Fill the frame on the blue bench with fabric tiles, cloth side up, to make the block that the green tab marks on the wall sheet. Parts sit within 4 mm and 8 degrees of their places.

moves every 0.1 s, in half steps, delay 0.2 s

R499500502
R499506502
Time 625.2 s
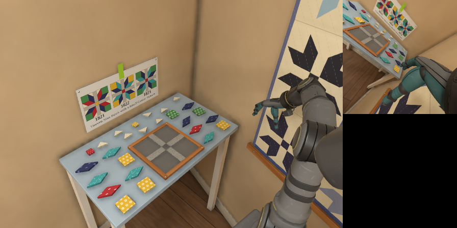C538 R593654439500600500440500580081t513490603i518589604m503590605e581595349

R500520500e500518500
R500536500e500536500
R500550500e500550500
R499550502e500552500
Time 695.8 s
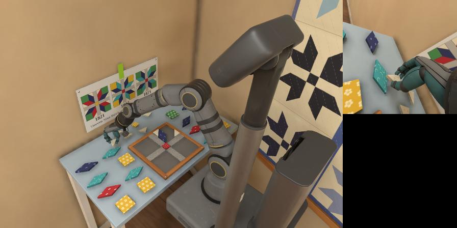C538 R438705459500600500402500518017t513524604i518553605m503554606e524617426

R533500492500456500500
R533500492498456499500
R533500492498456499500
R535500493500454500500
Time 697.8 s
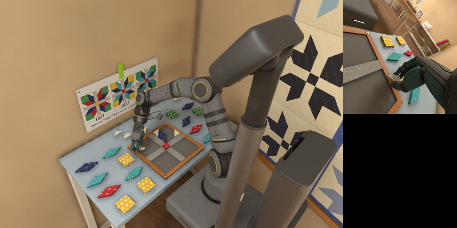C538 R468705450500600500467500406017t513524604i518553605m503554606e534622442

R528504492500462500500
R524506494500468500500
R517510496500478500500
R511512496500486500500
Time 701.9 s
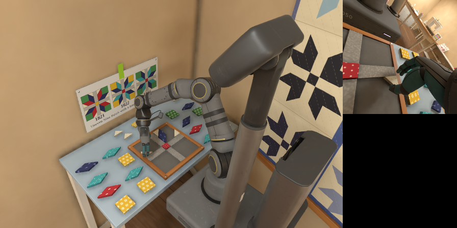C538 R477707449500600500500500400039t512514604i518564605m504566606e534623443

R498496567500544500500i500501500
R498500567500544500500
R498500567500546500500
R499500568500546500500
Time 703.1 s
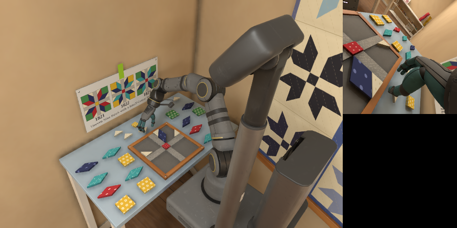C538 R475705484500600500426500433045t512511604i518568605m503568605e539628450

R496498565502544501500
R498498567502544501500
R496498565500546500500
R498500567500546500500
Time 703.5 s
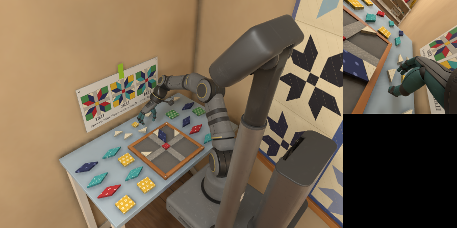C538 R475705497500600500410500456045t512511604i518568605m503568605e540630452

R496500568502546501500
R498500570502546501500
R498500567502544501500
R497502564500544500500
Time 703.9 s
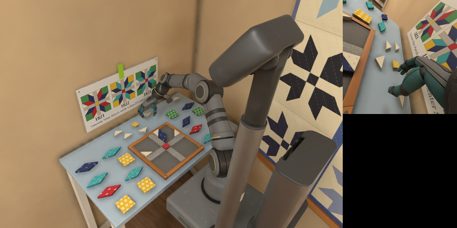C538 R474705509500600500401500484045t512511604i518568605m503568605e539632453

R497506556500538500500
R499512547501532498500
R499516531503522500500
R499518520502514501500
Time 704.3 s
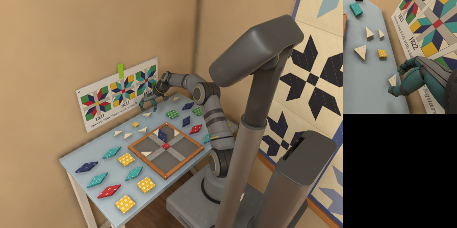C538 R474706520500600499400500509045t512511604i518568605m503568605e537636455

R499514510
R500508503500502500500
R500502500
hold
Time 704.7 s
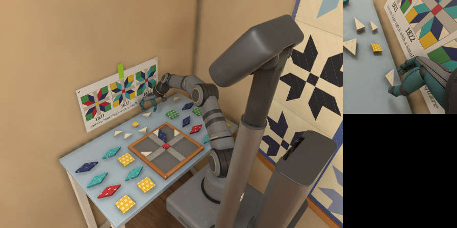C538 R474709523500600500402500518045t512511604i518568605m503568605e536638456

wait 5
R495502493
R489506488
R483514483
R482522481500502500500
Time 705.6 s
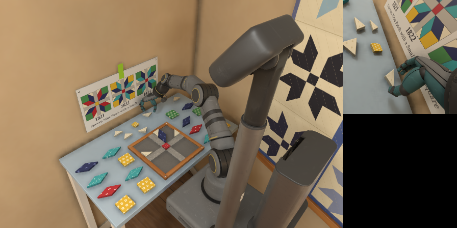C538 R474709523500600500402500518045t512511604i518568605m503568605e536638456

R486524488
R492520493
R498512499
hold
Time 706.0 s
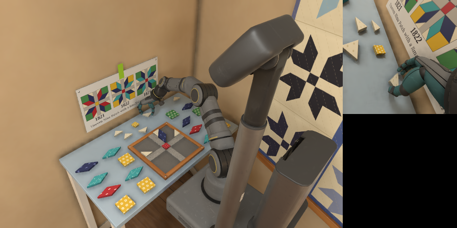C538 R471713520500600500402500518045t512511604i518568605m503568605e535638456

hold
Rt501503500i500497500m500498500
Rt501509500i500492500m500492500
Rt500512500i500488500m500488500
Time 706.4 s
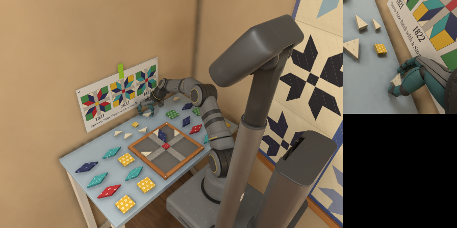C538 R470714520500600500402500519045t512511604i518568605m503568605e534638456

Rt500511500i500489500m500489500
Rt500510500i500489500m500488500
Rt500500499i500499500m501500500
Rt500504499m501500499
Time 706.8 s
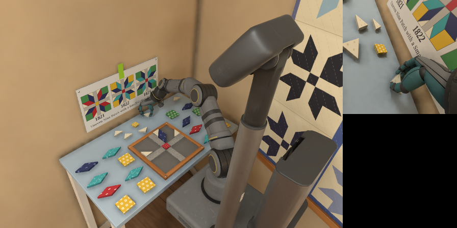C538 R470714520500600500402500519025t513520605i518556605m503559606e534638456

Rt501507498i499501499m501500498
hold
Rt500508499i499496499m500494499
Rt500506499i500495499
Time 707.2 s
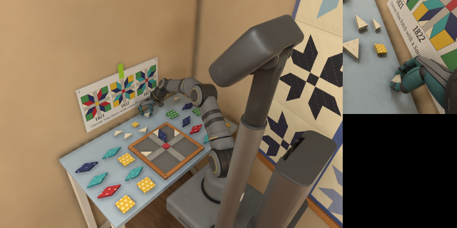C538 R470714520500600500402500519024t513521604i518556605m503560605e534638456

hold
Rt500507498
hold
R500498500
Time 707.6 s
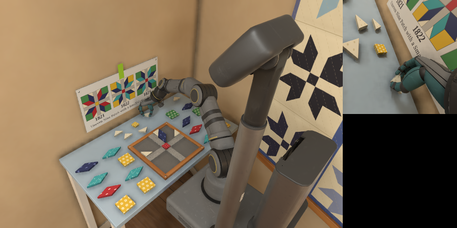C538 R470714520500600500402500519023t513521604i518555605m503558606e534638456

R500488500
R503474497500498500500
R511456478500490500500
R524448454500480500500
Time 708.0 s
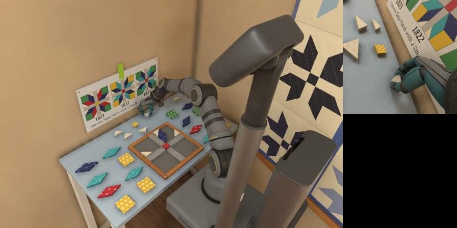C538 R470713520500600500402500519022t513522604i518554605m503559606e534638456

R539458425500470500500
R550478406500462500500
R555492394500456500500
R556498390498454499500
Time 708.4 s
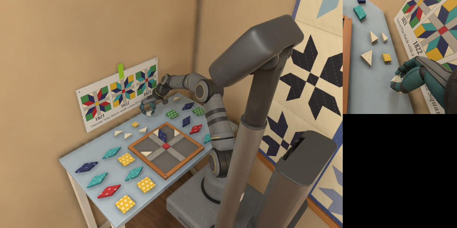C538 R475706511500600501400500506022t513522604i518554605m503559606e539630452

R557500388498452499500
R557502388498452499500
R557500388498452499500
R557500388498454499500
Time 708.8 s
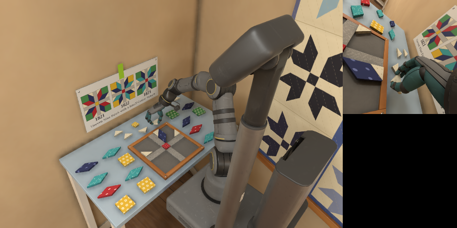C538 R485705491500600501403500478022t513522604i518554605m503559606e547621444

R557500388498454499500
R555500388497454500500i499498500m501494498
R556500390497452500500
R556500390498452499500
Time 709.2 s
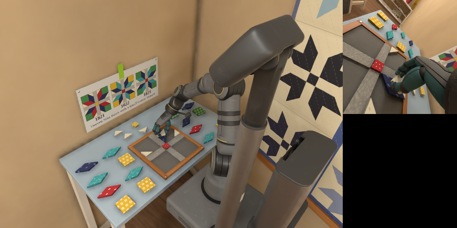C538 R495705471500600502413501451022t513522604i518554605m503559606e551614434

R556500390498454499500
R554502393498456499500
R547504406498460499500
R540508424498466499500
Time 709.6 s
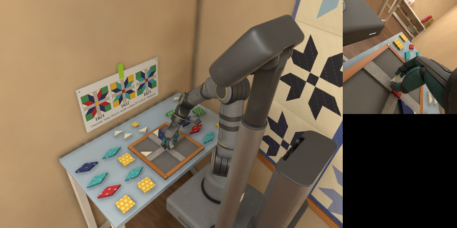C538 R505705451499600501430501428023t513522604i518554605m503559606e551608422

R528510447498476499500
R518512468498486499500
R509508484498492499500
hold
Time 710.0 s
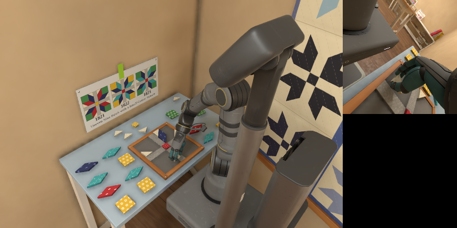C538 R511707438500600501445501416023t513522604i518554605m503559606e549606411

hold
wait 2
R500504500498502499500
R498506499t499507499
R498508499
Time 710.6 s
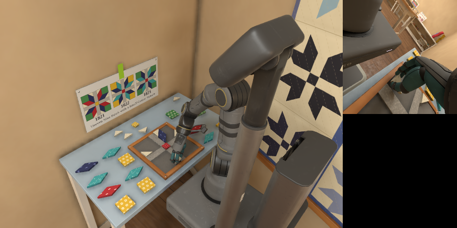C538 R512708436500600501447501415023t513522604i518554605m503559606e548606411

R500508500
R499508502
R500506503
R499506502
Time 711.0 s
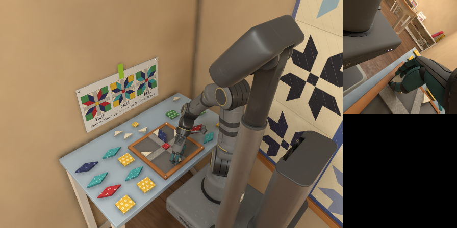C538 R512709436501600500446500416023t512521604i518554605m503559606e549606412

R502506501
R500506500
R502506501
R499506502
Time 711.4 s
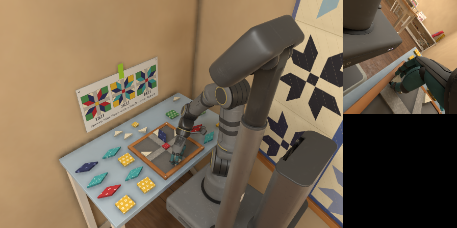C538 R512710436501600500446500416023t512521604i518554605m503559606e549606413

Rt500505499i500499500m501496499
R500504500t500502500i500499500m500499500
R503504500t500499500i500501500m500501500
Rt500499500i500502500m500501500
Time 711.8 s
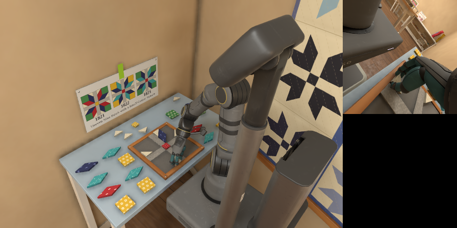C538 R512711436501600500446500416023t512521605i518554605m503558605e549606414

Rt500498500i500503500m500502500
Rt500498500i500504500m500502500
R499500502t500494500i500509500m500506500
Rt501490499i499513500m501509499
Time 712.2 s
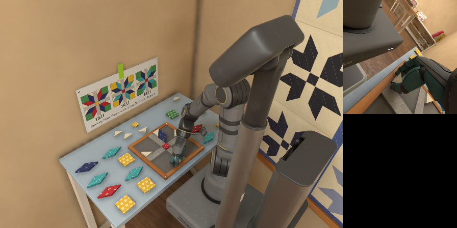C538 R512712436501600500446500416026t512519605i518555605m502560606e549606415

Rt501490499m501507499
Rt501495500i500504500m501502500
Rt500500501
Rm500498500
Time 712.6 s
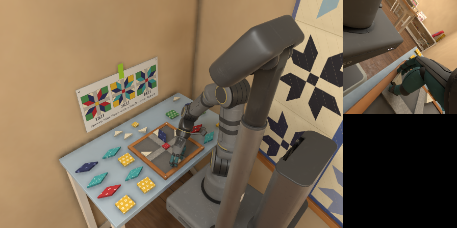C538 R512712436501600500446500416044t512511604i517567605m503568605e549606415

Rt500502500
hold
R500498500
R500488500
R500478506499502502500t500497500i500503500m500503500
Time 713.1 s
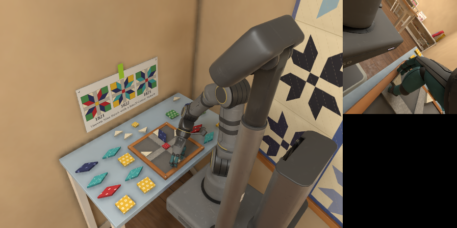C538 R512712436501600500446500416043t513511605i518567605m503567605e549606415

R503470530499512502500t500496500m500504500
R508468558500522500500i500503500m500503500
R513476586500532500500
R516488604500538500500
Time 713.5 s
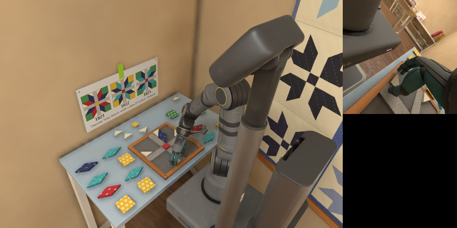C538 R512708437500600500445500417047t513510604i518569605m503569605e549606412

R518498614500542500500
R519500618500544500500
R519500615500544500500
R519500615501544498500
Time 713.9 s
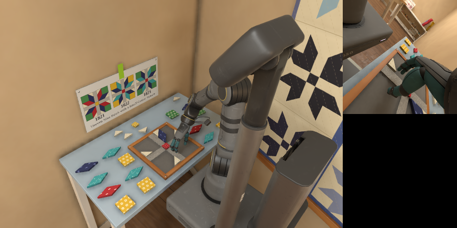C538 R515705454500600499428500431050t513508604i518570605m503570605e552608419

R516500615503544500500
R518500616503544500500
R518500616502544501500
R516500615500544500500
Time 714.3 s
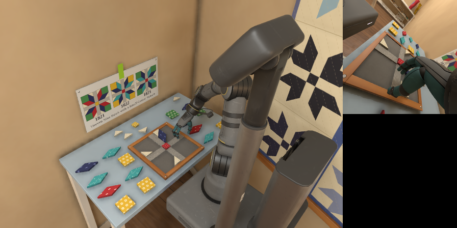C538 R518705475500600499412500453050t513508604i518570605m503570605e556612430

R516500615501546498500
R516500615503546500500
R516500615503544500500
R516500615502544501500
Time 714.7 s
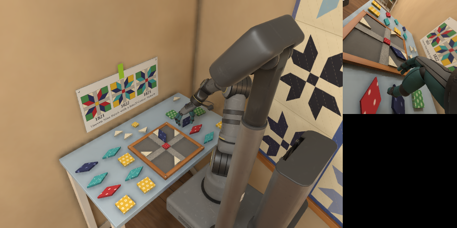C538 R522706496500600499402500479050t513508604i518570605m503570605e559617439

R516498615503544500500
R515498614503544500500
R515500614503544500500
R513502610502542501500
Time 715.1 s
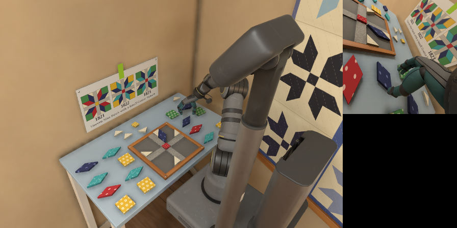C538 R525706516500600499400500507050t513508604i518570605m503570605e560625448

R512508596502536501500
R510512577503530500500
R505516552503520500500
R502516531503512500500
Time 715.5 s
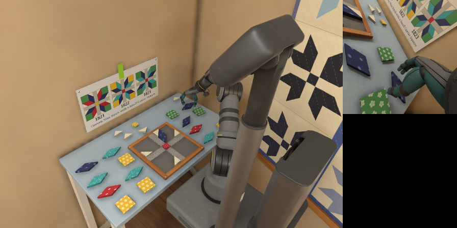C538 R529706536500600499405500532050t513508604i518570605m503570605e558635456

R501512514
hold
hold
R498498499500500500500
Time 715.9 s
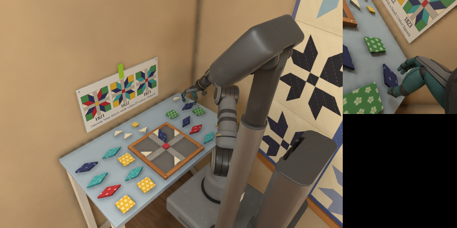C538 R530709543500600500409500541050t513508604i518570605m503570605e558640460

hold
R498500499
R496504499
R493508496
R490518494
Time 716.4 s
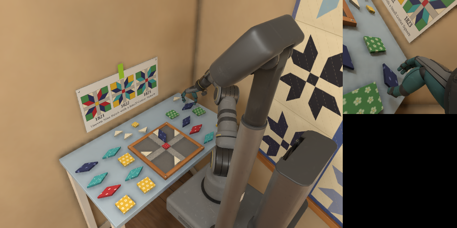C538 R530709543500600500409500541050t513508604i518570605m503570605e558640460

R490524494500502500500t500502500i500498500m500498500
R494524495t500505500i500497500m500499500
R497518497t500502500i500498500m500498500
Rt500504500i500498500
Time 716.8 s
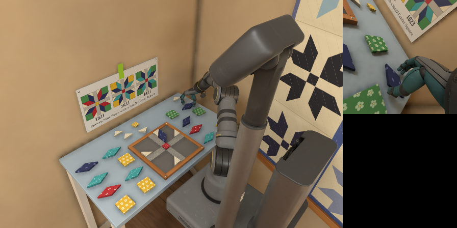C538 R528713542500600500409500542048t513509604i518570605m503570605e557641460

Rt500499500i500500501
Ri500500501
Rt500505500i500495500m500495500
Rt500511500i500488499m500489500
Rt500512500i500488499m500488500
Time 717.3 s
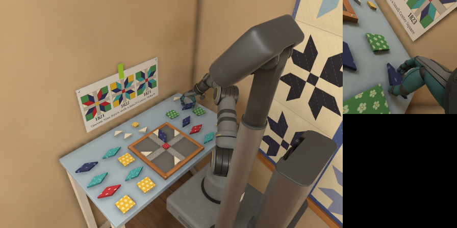C538 R528714542500600500409500542045t513511604i518568606m503568605e557641460

Rt500502500i500498500m500501500
Rt500507498i500498499m500502499
Rt501509498i500497499
Rt501510498i499493499m500496499
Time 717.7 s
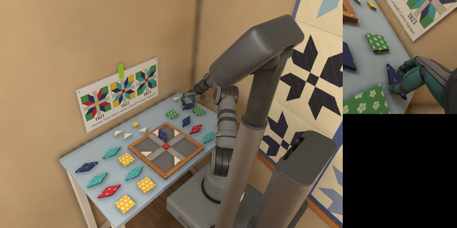C538 R528714542500600500409500542036t513514605i518562606m503562606e557641460

hold
hold
hold
R500490500
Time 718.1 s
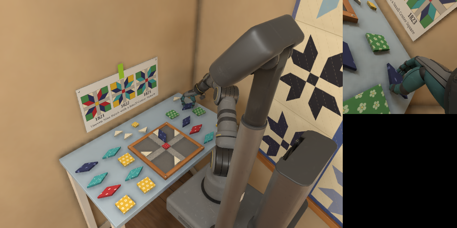C538 R528714542500600500409500542035t513516604i518563606m503564605e557641460

R498476496500498500500
R494458482500492500500
R489450458500486500500
R482458426500476500500
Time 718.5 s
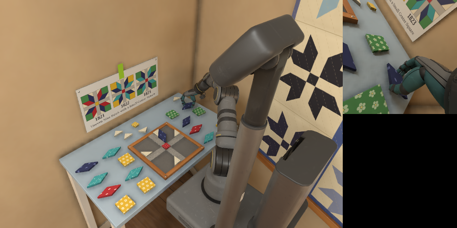C538 R528713542500600500409500542035t513515604i517563606m503563605e557640460

R476476400498466499500
R471490384498460499500
R470496379498458499500
R472498377499456502500
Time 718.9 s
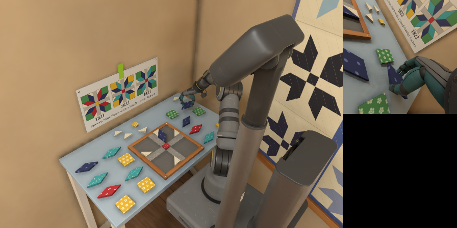C538 R525706530500600501404500529035t513515604i517563606m503563605e558630453

R472500377497456500500
R470500379497456500500
R470500379498458499500
R469500377498458499500
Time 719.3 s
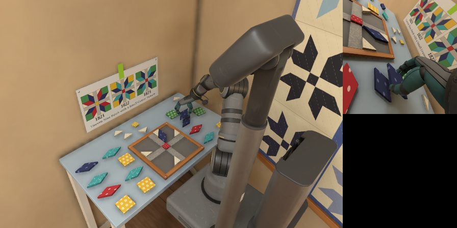C538 R520705509500600501400500503035t513515604i517563606m503563605e559620443

R469500377497458500500
R469500377497458500500
R470500379497458500500
R470500379500456500500
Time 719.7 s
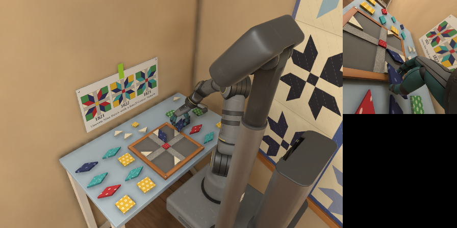C538 R514705487501600501403501478035t513515604i517563606m503563605e556614434

R470500379499456502500t499509499i500493499
R472500380497458500500
R472502386497460500500
R476504402498466499500
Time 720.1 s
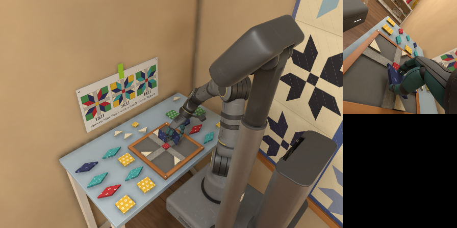C538 R509705465500600501412501453035t513515604i517562606m503563605e553609424

R480508419500472500500
R486510446500480500500
R492512467497488500500
R496508486497494500500
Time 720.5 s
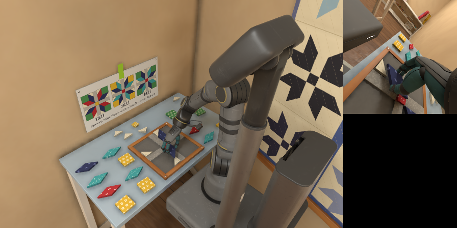C538 R504706446500600501424501435035t512515604i517562606m503563605e549606415

Rt502509499
hold
hold
R499502502500502500500
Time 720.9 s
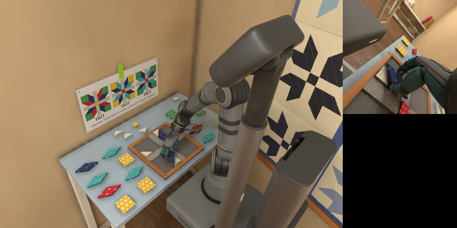C538 R503708442500600500428500431035t512515605i517562606m503563605e549606415

R498504499
R498506499500502500500
R498508499
R500508500
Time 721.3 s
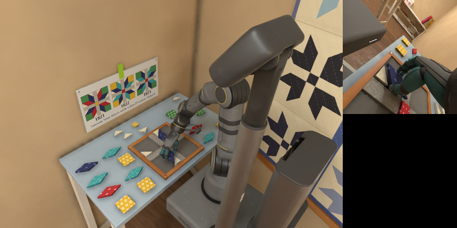C538 R503708442500600500428500431035t513515605i517562606m503563605e549607415

R502508501
R502506501
R504506501
R504506501
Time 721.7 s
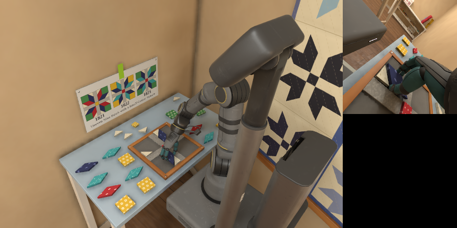C538 R503710442500600500427500431035t513515605i517562606m503563605e549607416

R504506501
R502506501
R502506501
Rt500505500i500497500m500499500
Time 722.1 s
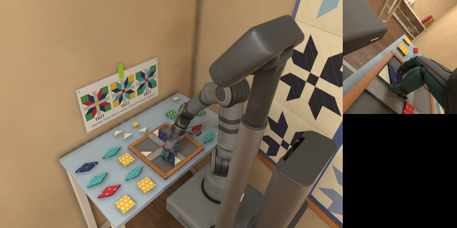C538 R504711442500600500427500431035t513515605i517562606m503563605e549607417

Rt500499500i500499500m500499500
Ri500501500m500501500
Rt500498500i500502500m500502500
Rt500498500i500503500m500503500
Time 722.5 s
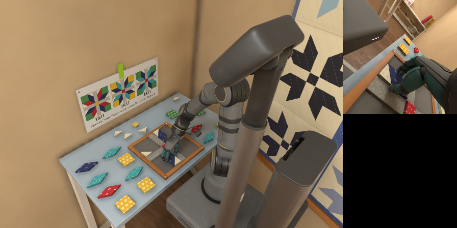C538 R504711442500600500427500431036t513514605i518563606m503563605e549607418

Rt500497500i500503500m500503500
Rt500495500i500504500m500503500
Rt500497500
Rt500499500
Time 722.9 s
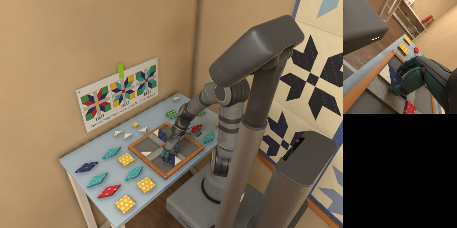C538 R504712442500600500427500431041t512512605i518565606m503566605e549607418

Rt500501500
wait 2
R499490502
R500480500
R500464500
